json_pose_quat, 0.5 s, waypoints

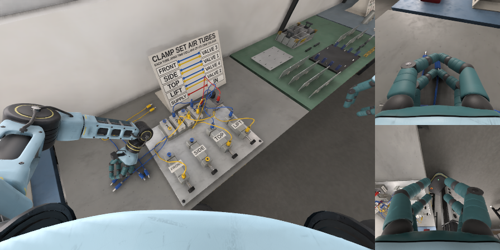R 444 -546 286, -8 12 -99, -83 -56 0, 25, tips 19 -20 131, 19 21 131, -19 20 131, -19 -21 131. L 264 301 28, -66 51 -55, 61 79 0, 0, tips 19 7 130, 19 -4 129, -19 -7 130, -19 7 130. Base. Head 2 57. Camera 123 0 655, 54 2 -84, 3 -100 0
{"right": {"position": [0.444, -0.546, 0.286], "rotation": [0.034, -0.882, 0.465, 0.065], "gripper": 0.025, "thumb": [0.019, -0.020, 0.131], "index": [0.019, 0.021, 0.131], "middle": [-0.019, 0.020, 0.131], "ring": [-0.019, -0.021, 0.131]}, "left": {"position": [0.264, 0.301, 0.028], "rotation": [0.451, -0.284, -0.832, -0.152], "gripper": 0.000, "thumb": [0.019, 0.007, 0.130], "index": [0.019, -0.004, 0.129], "middle": [-0.019, -0.007, 0.130], "ring": [-0.019, 0.007, 0.130]}, "base": [0.000, 0.000, 0.000], "head": [0.027, 1.002]}

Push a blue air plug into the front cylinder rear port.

{"right": {"rotation": [0.033, -0.882, 0.465, 0.064], "ring": [-0.019, -0.020, 0.131]}, "left": {"position": [0.263, 0.301, 0.055], "rotation": [0.453, -0.279, -0.833, -0.152], "thumb": [0.019, 0.005, 0.131], "index": [0.019, -0.003, 0.131], "middle": [-0.019, -0.010, 0.131], "ring": [-0.019, 0.010, 0.131]}, "head": [0.032, 1.003]}
